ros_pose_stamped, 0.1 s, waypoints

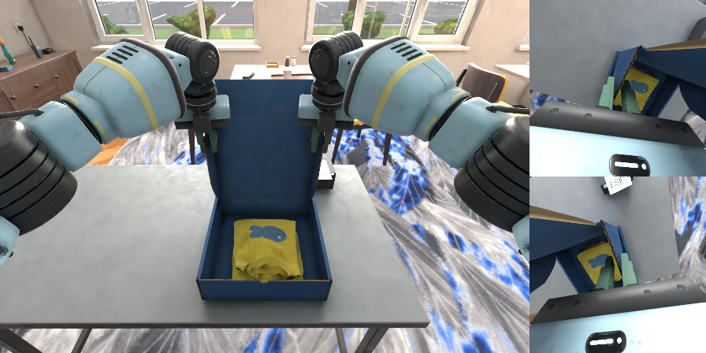R 680 -129 303, 20 -3 -98, -13 -99 0, 14. L 682 131 301, 21 3 -98, 14 -99 0, 14. Base. Head 0 38. Camera 162 0 616, 79 0 -61, 0 -100 0
right_pose: {position: {x: 0.6799, y: -0.1290, z: 0.3026}, orientation: {x: 0.993, y: -0.067, z: 0.100, w: 0.007}}
right_gripper: {position: 0.0139}
left_pose: {position: {x: 0.6825, y: 0.1308, z: 0.3010}, orientation: {x: -0.992, y: -0.072, z: -0.105, w: 0.009}}
left_gripper: {position: 0.0141}
base: {forward: 0.0000, left: 0.0000, turn_left: 0.000}
head: {pan: -0.001, tilt: 0.660}

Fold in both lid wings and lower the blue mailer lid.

right_pose: {position: {x: 0.6803, y: -0.1289, z: 0.3023}, orientation: {x: 0.992, y: -0.065, z: 0.105, w: 0.007}}
right_gripper: {position: 0.0059}
left_pose: {position: {x: 0.6834, y: 0.1315, z: 0.3014}, orientation: {x: -0.992, y: -0.069, z: -0.108, w: 0.008}}
left_gripper: {position: 0.0061}
base: {forward: -0.0003, left: 0.0000, turn_left: 0.000}
head: {pan: -0.002, tilt: 0.673}
